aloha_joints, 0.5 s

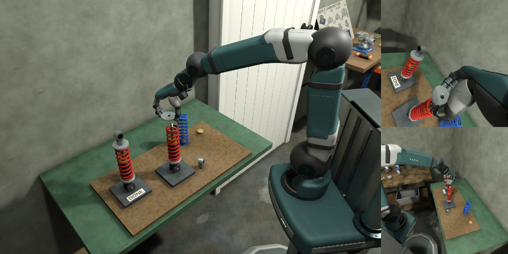R joints 34 -2 116 29 1, 465 -258 315, 0 0 -100, 82 -57 0, 47, tips 15 13 124, 21 75 125, 4 75 125. Torso joints 609. Base. Camera 477 624 928, -8 -79 -60, -99 12 -2
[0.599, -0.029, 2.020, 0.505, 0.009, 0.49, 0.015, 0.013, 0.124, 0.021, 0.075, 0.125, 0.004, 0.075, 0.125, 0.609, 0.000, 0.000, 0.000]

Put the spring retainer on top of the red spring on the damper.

[0.633, -0.015, 2.053, 0.452, -0.001, 0.33, 0.015, 0.027, 0.122, 0.021, 0.065, 0.123, 0.004, 0.069, 0.124, 0.609, 0.000, 0.000, 0.001]
